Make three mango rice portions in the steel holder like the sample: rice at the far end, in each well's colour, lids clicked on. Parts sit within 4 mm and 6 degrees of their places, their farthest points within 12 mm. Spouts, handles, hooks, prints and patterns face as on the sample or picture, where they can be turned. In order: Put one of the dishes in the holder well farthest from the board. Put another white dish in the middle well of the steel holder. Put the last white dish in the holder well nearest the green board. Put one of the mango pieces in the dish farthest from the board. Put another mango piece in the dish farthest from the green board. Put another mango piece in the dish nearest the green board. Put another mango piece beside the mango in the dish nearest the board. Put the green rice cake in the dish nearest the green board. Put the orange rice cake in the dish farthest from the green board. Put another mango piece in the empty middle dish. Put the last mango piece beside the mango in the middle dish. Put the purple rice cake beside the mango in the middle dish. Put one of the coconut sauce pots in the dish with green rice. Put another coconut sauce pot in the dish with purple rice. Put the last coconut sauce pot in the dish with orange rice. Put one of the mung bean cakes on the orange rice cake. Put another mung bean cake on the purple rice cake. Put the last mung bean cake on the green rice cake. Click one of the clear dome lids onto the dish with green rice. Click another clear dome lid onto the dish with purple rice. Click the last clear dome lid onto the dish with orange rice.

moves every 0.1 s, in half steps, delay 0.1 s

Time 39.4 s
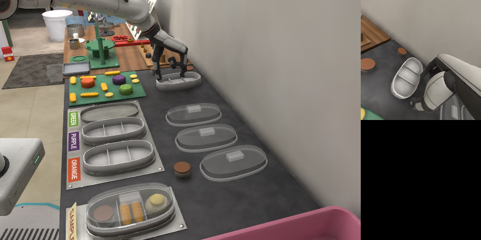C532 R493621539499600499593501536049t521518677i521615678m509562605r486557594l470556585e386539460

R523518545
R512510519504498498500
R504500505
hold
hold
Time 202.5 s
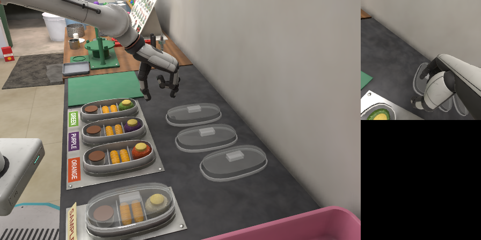C532 R486618485499600500596501530041t522523677i521609678m509562605r486557594l469555585e364524435

R544500492t500502500i500500499m500501500r500499500l501500500
R543500493i500502500m500500501r500500501
R543500493r500500502
R543500493
R543502495
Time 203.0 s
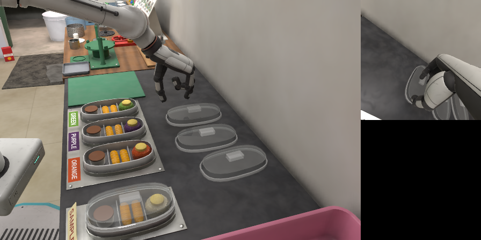C532 R497618484499600500596501530038t522525677i521608678m509562605r486557594l470555584e372527437

R542504496
R541506494
R538510493
R531514496
R516510497
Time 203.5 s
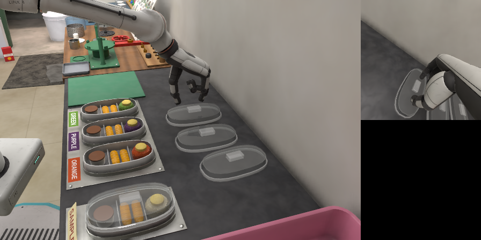C532 R509621483499600500596501530039t522525677i521609678m509562606r486557594l470555585e383531439

hold
hold
hold
hold
hold
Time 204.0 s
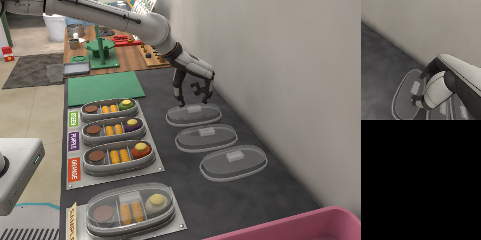C532 R511622483500600500596500529039t522525677i521609678m509562606r486557594l470555585e385532439

R499496498
hold
R497496499
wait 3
R501508497
R504518498500502500500
R502522499
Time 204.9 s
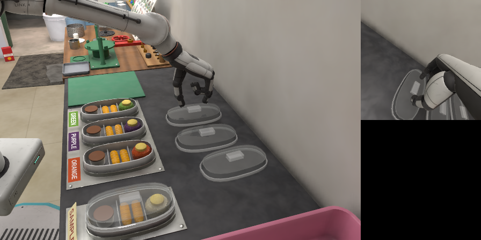C532 R511623483500600500596500529039t522525677i521609678m509562606r486557594l470555585e385532439

R497516499t500504500i500497500
R497510497t500510500i500492500
R499506498t500513500i500488500
Rt500511500i500488500
Rt500503499i500497499m500500499r500500499
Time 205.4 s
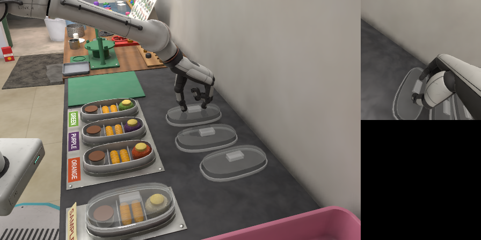C532 R512627483500600500596500529024t522535677i522600678m509562605r486557594l470555585e386533440

Rt500505498i500494498m500500496r500500496l500501497
Rt501507498i501494498m500499495l501500496
Ri501493499m500500495r500500496l501501496
Rm500500495r500500496l501501496
Rt500507499m500500495r500500496
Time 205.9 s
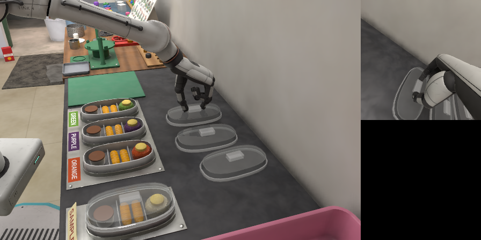C532 R512627483500600500596500529023t522536676i522599678m509561600r486557589l470556580e386533440

Rm500500496r500501496l500501497
R497496499m500500496r500501496l500501497
R497486499m500500496r500501496l500501497
R497472499m500500496r499501496l500501497
R499458498
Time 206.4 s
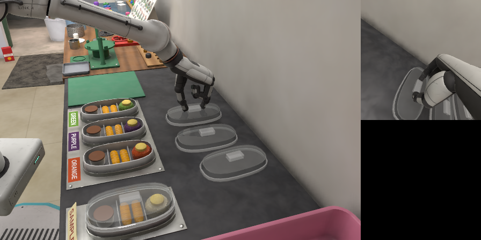C532 R512626483500600500596500529023t521536676i522599678m509561593r486558584l470558576e386533440

R495448498m500502498r499501497l500501497
R469438498
R439436500m500502498r500502498
R412454502500498500500
R396480500
